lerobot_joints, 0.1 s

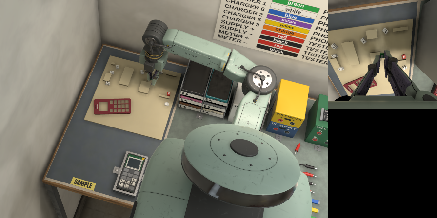R joints 13 102 -85 96 -78 94 92, 646 312 62, 1 0 -100, -13 -99 -1, 9. Torso joints 577. Base. Camera -330 93 1525, 50 9 -86, 26 -97 5
{"j1.pos": 12.6, "j2.pos": 102.2, "j3.pos": -84.6, "j4.pos": 96.3, "j5.pos": -77.6, "j6.pos": 93.7, "j7.pos": 92.1, "grip.pos": 8, "t1.pos": 577.0, "forward.pos": 0.0, "left.pos": 0.0, "turn_left.pos": 0.0}

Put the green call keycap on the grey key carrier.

{"j1.pos": 12.8, "j2.pos": 101.9, "j3.pos": -82.4, "j4.pos": 100.2, "j5.pos": -76.8, "j6.pos": 95.2, "j7.pos": 76.0, "grip.pos": 7, "t1.pos": 577.0, "forward.pos": 0.1, "left.pos": 0.0, "turn_left.pos": 0.0}
